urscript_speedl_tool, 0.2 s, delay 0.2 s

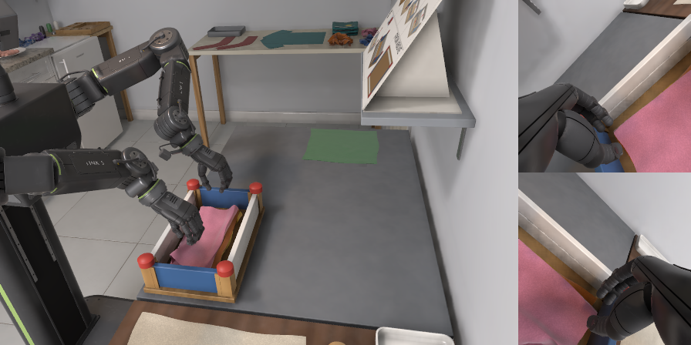R -205 590 717, -1 100 0, 98 1 -22, 23, tips 12 22 104, 18 57 105, 4 57 105, -11 57 102, -23 58 92. L -158 590 902, 0 100 1, -97 -1 24, 23, tips 13 -22 104, 17 -57 106, 3 -57 105, -10 -57 102, -23 -59 92. Base. Camera 713, -4 52 85, 100 7 0

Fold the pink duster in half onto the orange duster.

speedl(in_tool([-0.003, 0.054, 0.056, 0.03, -0.01, 0.05]), a=5) # right
rq_move(183) # right
set_thumb([0.000, 0.000, 0.000]) # right
set_index([0.000, 0.000, 0.000]) # right
set_middle([0.000, 0.000, 0.000]) # right
set_ring([0.000, 0.000, 0.000]) # right
set_little([0.000, 0.000, 0.000]) # right
speedl(in_tool([0.009, -0.054, 0.054, 0.01, 0.02, -0.04]), a=5) # left
rq_move(183) # left
set_thumb([0.000, 0.000, 0.000]) # left
set_index([0.000, 0.000, 0.000]) # left
set_middle([0.000, 0.000, 0.000]) # left
set_ring([0.000, 0.000, 0.000]) # left
set_little([0.000, 0.000, 0.000]) # left
set_base([0.000, 0.000, 0.00])
